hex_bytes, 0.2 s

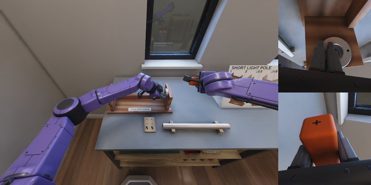R 324 338 427, 26 55 79, 0 -82 57, 46. L 154 480 442, 65 74 18, 0 -24 97, 8. Base. Head 0 45. Camera 605, 0 71 71, 100 0 0

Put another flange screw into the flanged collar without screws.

8008008008008008009D67F97F5804800800800CF6800800800800800
